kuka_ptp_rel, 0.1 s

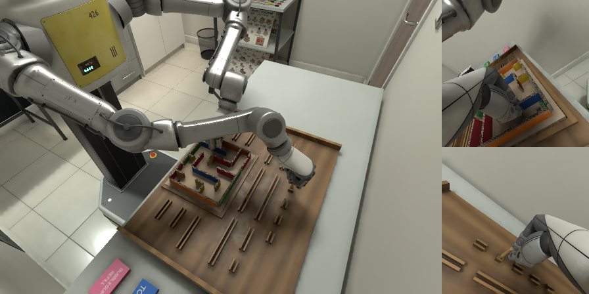R joints 67 7 -52 47 28 -64 52, 845 13 80, 0 0 -100, 100 1 0, 0, tips 17 44 134, 18 57 135, 7 48 68, -11 47 60. L joints 69 51 -86 114 86 -32 -17, 542 36 53, -1 -9 -100, -2 100 -9, 0, tips 17 -41 134, 18 -58 136, 7 -48 68, -11 -46 60. Torso joints 725. Base. Camera 865 -427 698, -35 55 -76, 86 50 -3

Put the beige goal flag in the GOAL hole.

R: PTP_REL {A1 0.17, A2 0.98, A3 0.51, A4 2.50, A5 0.94, A6 -1.87, A7 -1.93}
R: GRIP(0.2)
L: GRIP(0.3)
L: SET_thumb({thumb_x 0.0, thumb_y 1.0, thumb_z 1.0})
L: SET_index({index_x -0.1, index_y -2.4, index_z 0.2})
